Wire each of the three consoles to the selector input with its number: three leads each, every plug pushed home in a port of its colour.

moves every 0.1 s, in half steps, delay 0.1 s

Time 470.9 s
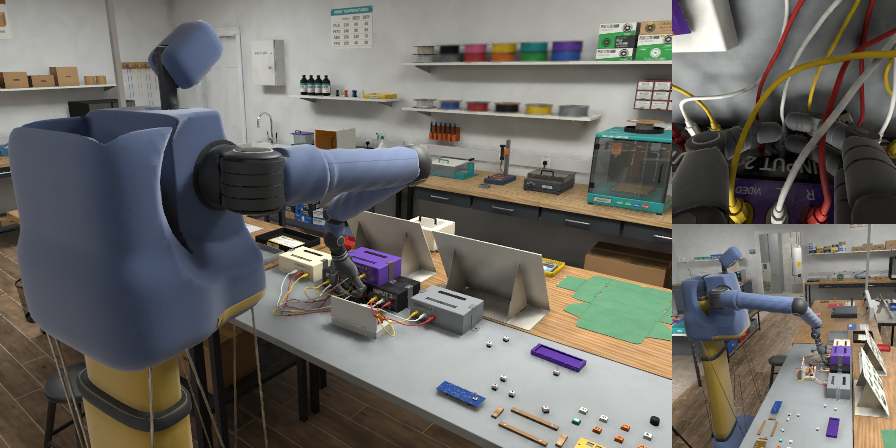C518 R511717707524594523426503567003t500485659i515510661m485512660e551575621

R498500498i500494500
Rt500501500i500499500
Rt500503499i500499499m500498500
Rt500505498i500497498m500497499
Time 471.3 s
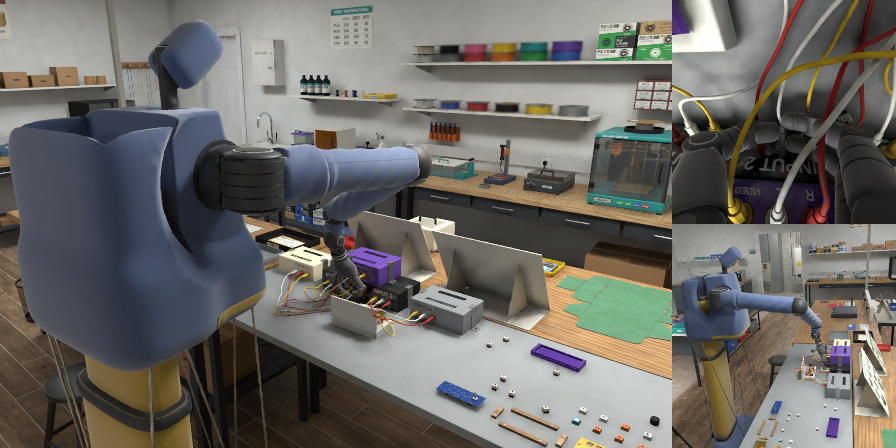C518 R511717707524594523426503567002t500485659i515507661m485512660e551575621

Rt500506497i500496497m500496498
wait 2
R498500500i500496498
hold
R500500502
R500500504
R502498504
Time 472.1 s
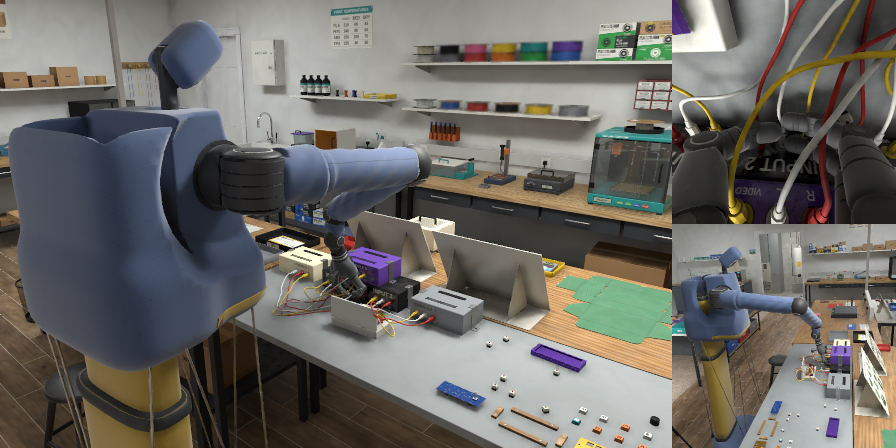C518 R511717707524594523426503567001t500485659i515507660m485512660e551575621

R503498506
hold
R502500504
hold
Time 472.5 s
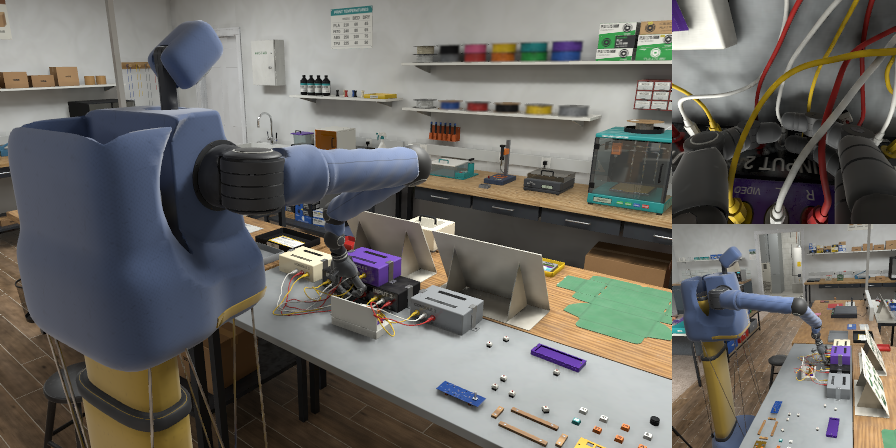C518 R511717707525594523426503567001t500485659i515506660m485512660e551575621

hold
R500498502
R498498498
Rt500503498i500500499m500498499e500500500
Rt500499499i500507500m500502500
Rt500496500i500511500m500505500
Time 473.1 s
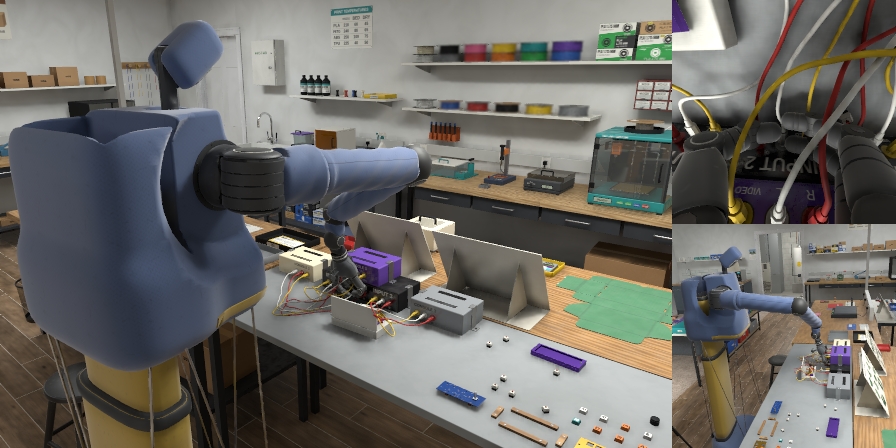C518 R511717707525594523426503567002t500485659i515507660m485512660e551575621

Rt500495500i500511500m500506500
Rt500495501i500510501
Ri500508501m500502500
Rt500497501i500506502
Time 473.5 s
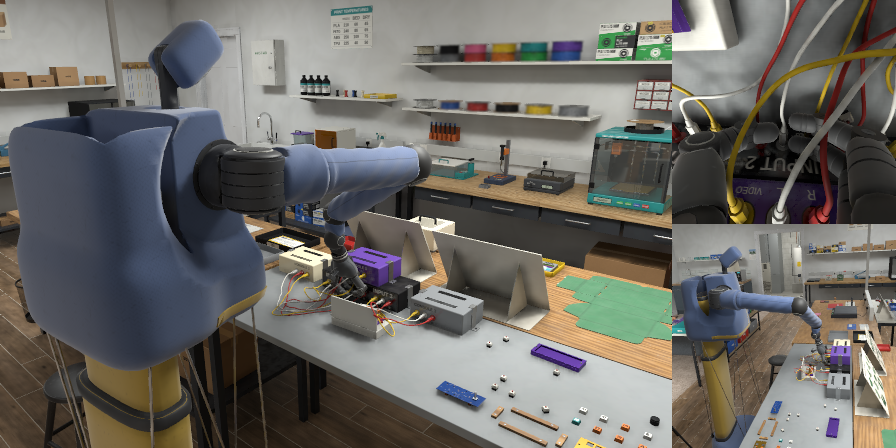C518 R512717707525594523426503567013t500481658i515517659m485518660e551575621

hold
R496496500
R496492500
R496486500i500503502
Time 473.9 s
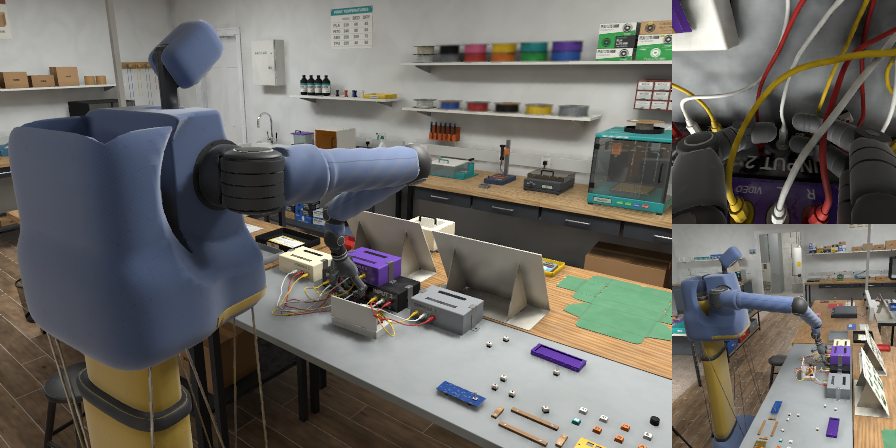C518 R511717707525594523426503567017t500479659i515519660m485518660e551574621

R496482498
R496486496i500500501
Rt500501500i500497499
Rt500502500
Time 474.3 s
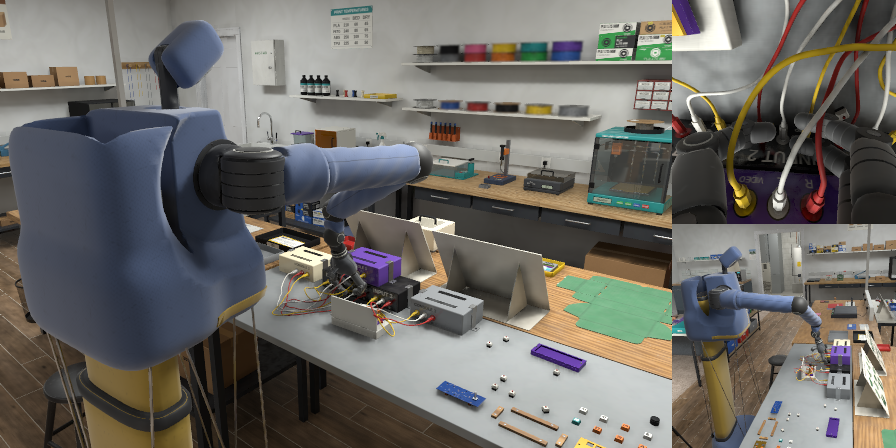C518 R511715707524594523426503567018t500479659i515520661m485518660e552573620

hold
R498496500
R496486498
R494474497t500495500i500504500m500505501
R493468495t500487501i500512500m500513501e498478502
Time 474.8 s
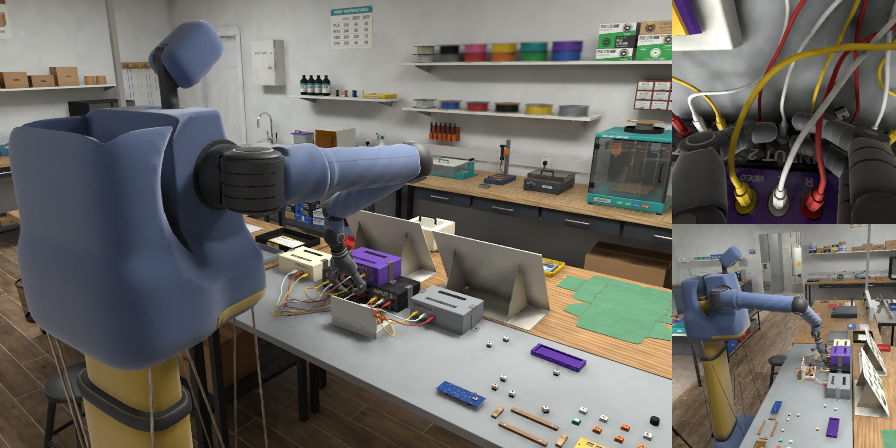C518 R511713707525594523426503567015t500481659i515518660m485518660e552571620

R493470495t500496500i500504500m500504500e498478502
R494480499t500492500i500509500m500509500e500492500
Rt500490503i500514507m500513507
R498500498t500484512i500520517m500521517
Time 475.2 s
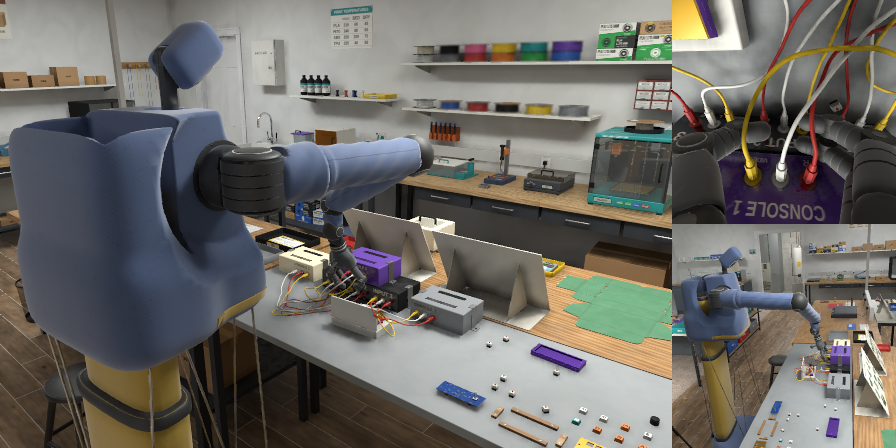C518 R510708706525594523426503567034t500471659i515527660m485527661e552568620

Rt500481517i500517515m500517515
Rt500486512m500509508
Ri500506503m500505503
Rt500498501m500504502
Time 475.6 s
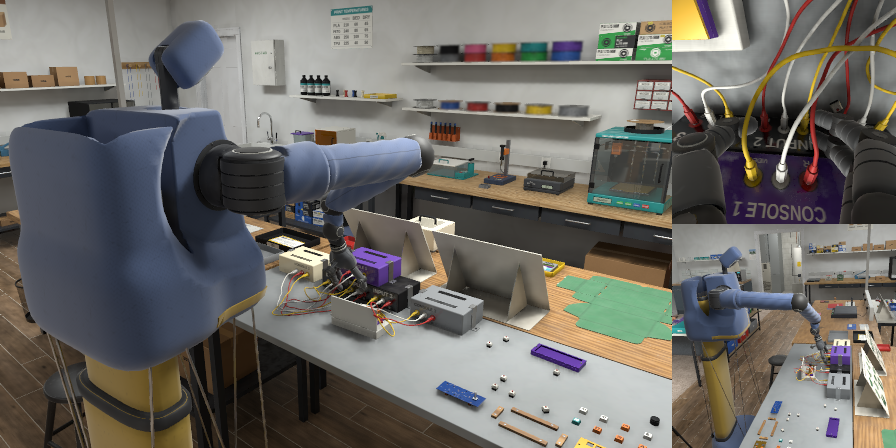C518 R510708706525594523426503567074t500451676i515547677m485547676e552568620

hold
Rt500499500
hold
hold
R496468496
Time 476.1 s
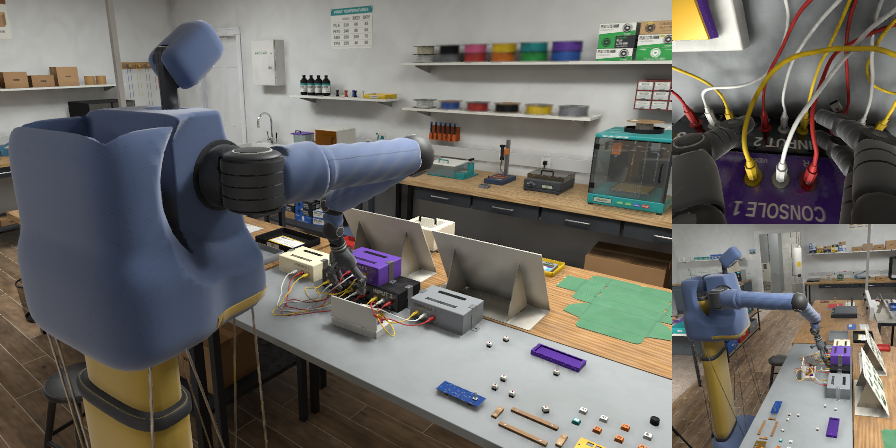C518 R510708706525594523426503567079t500449676i515550678m485551678e552568620

R493438495
R491426495
R491430493e502456500
R485446487
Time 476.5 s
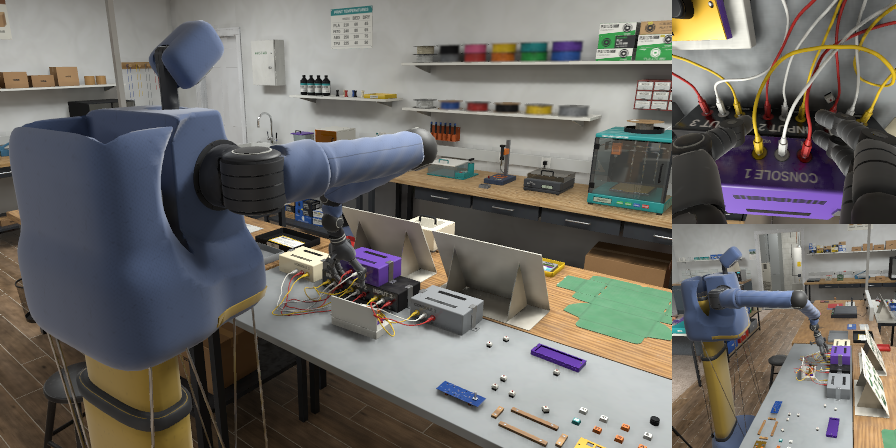C518 R510696705524594524426503567080t500448677i515550678m485551678e554559618

R480462482
R478472478
R478470480
R487480487498500498500
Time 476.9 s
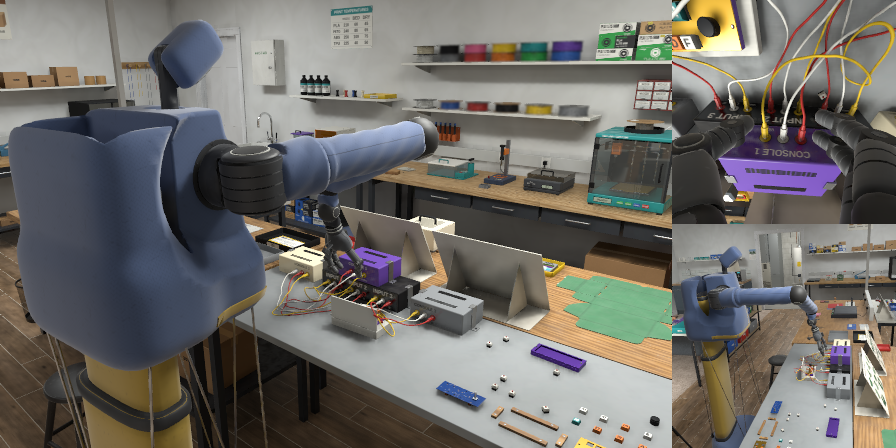C518 R506688701525594524426502567080t500448677i515550678m485551678e555554617

R493494495
hold
hold
R496478496t500504499i500496500m500496500
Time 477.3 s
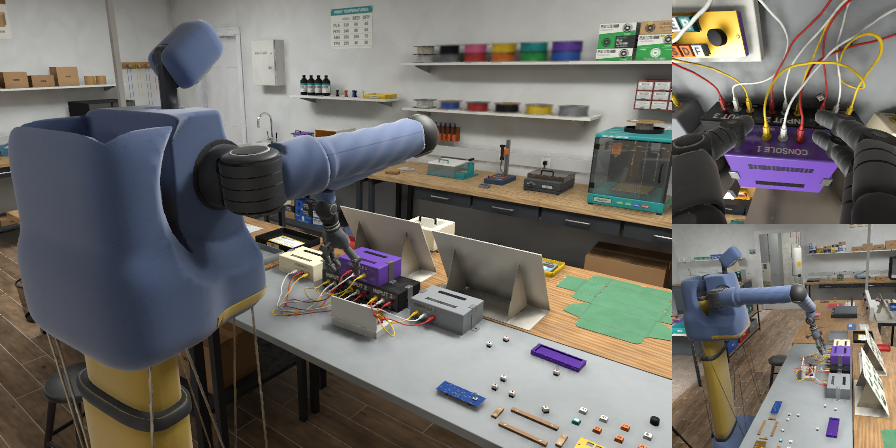C518 R505687700525594523426504567080t500448677i515550678m485551678e554554618

R493454491t500510491i500488488m500488489
R490428481502500502500t500512487m500488488e514454478
R487412473t500513484i500488485m500487484e519442470
R485404469502498502500t500508494i500501501m500501501e515442470
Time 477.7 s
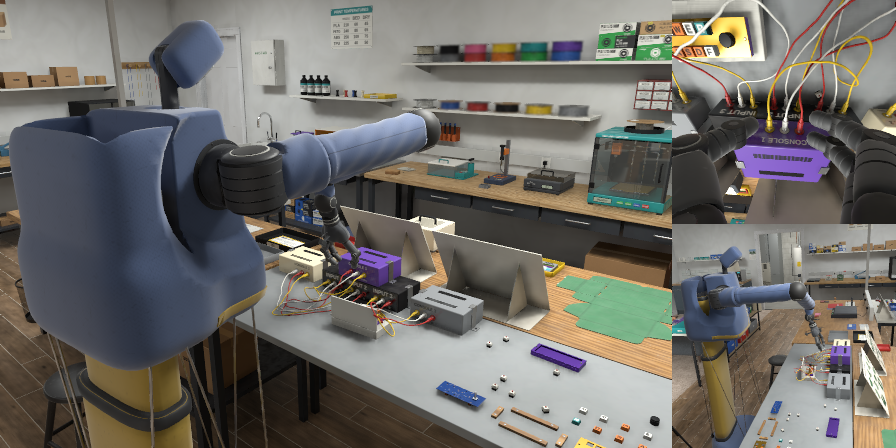C518 R504676697524594524426502567056t500460667i515538667m485538668e557544614

R485410469502498502500t500501502i500500502m500500502e515444468
R485428475t500496503i500497496m500497496
R490452481t500498498i500496492m500496492
R493476489t500501494i500497494
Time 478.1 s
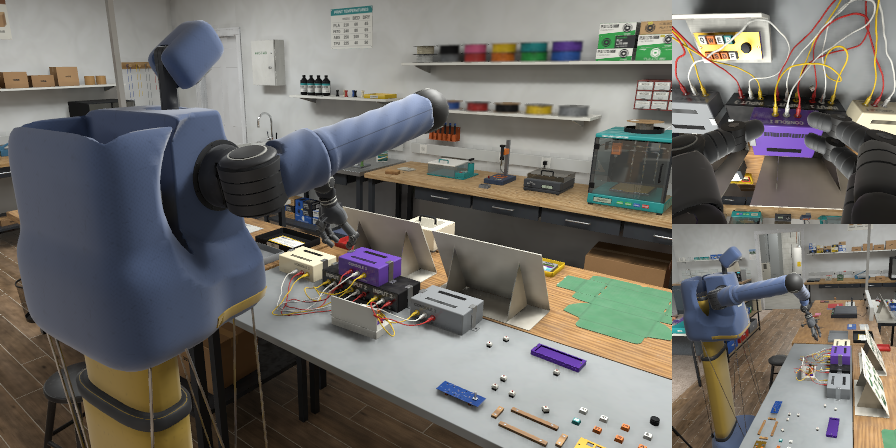C518 R501658691523594526425500566049t500462664i515535664m485535664e559533608

Rt500503495i500502500m500503500
Rt500502499i500499500m500499500
Rt500499500m500498499
Rt500498503i500499499m500499499
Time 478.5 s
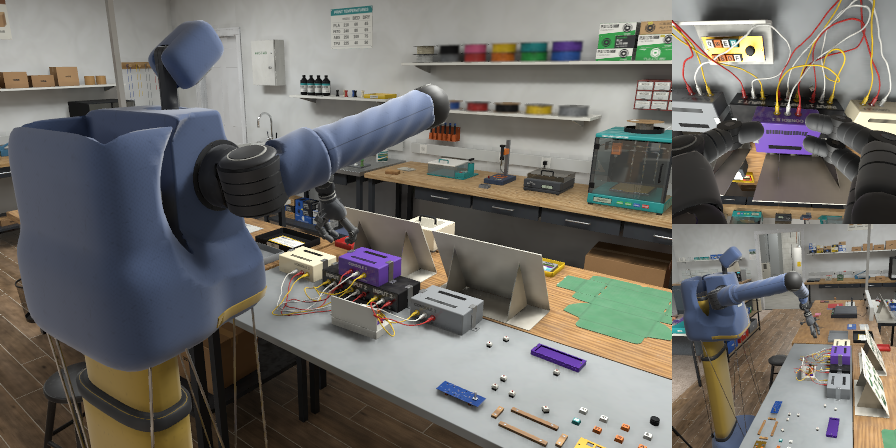C518 R501657690523594526425500566047t500465659i515534661m485535661e559533608

Rt500502500i500497498m500497498
Rt500506497i500496498m500496498
Rt500506497i500496499
Rt500506497m500497499
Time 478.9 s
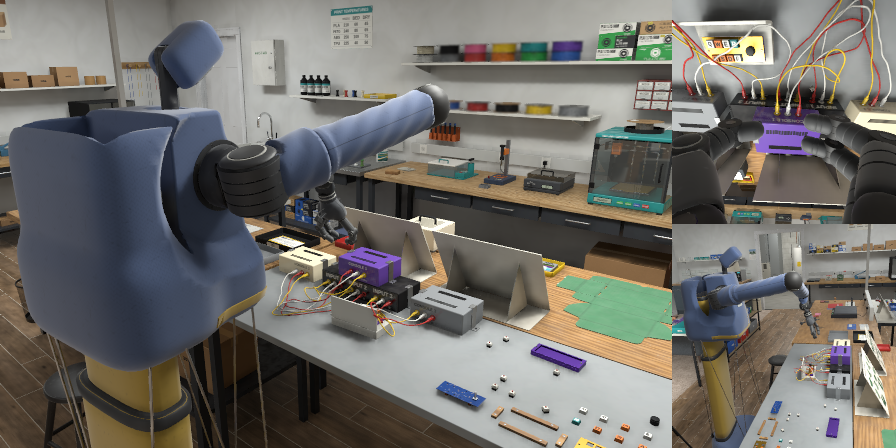C518 R501657690523594526425500566041t500467659i515531659m485531659e559533608

Rt500503499i500498500m500498500
hold
hold
hold
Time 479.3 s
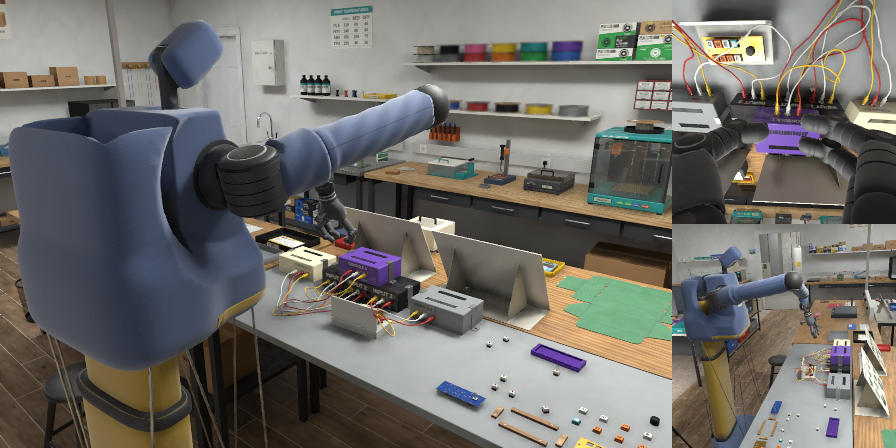C518 R501657690523594525425500566035t500471657i515528659m485529659e559533608

hold
hold
hold
hold
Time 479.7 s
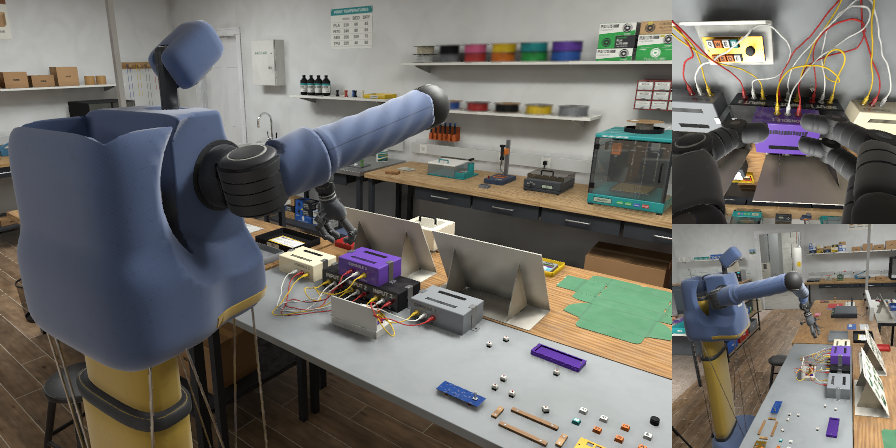C518 R501657690523594525425500566035t500471657i515528659m485528659e559533608

hold
hold
hold
hold
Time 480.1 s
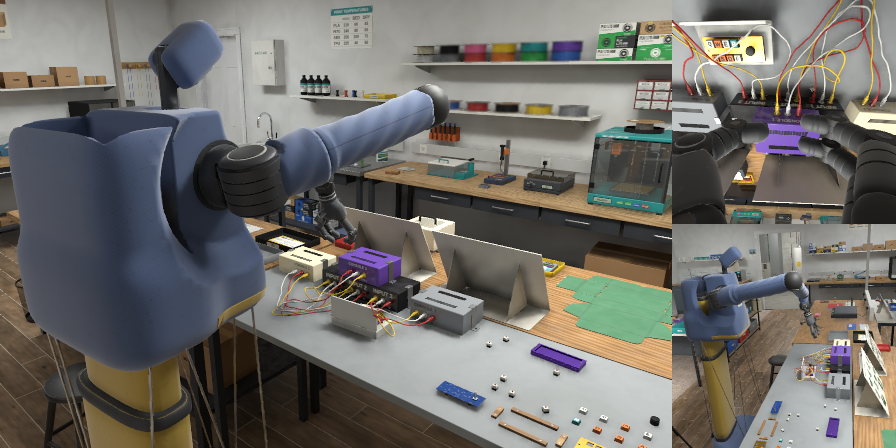C518 R501657690523594525425500566035t500471657i515528659m485528659e559533608

done
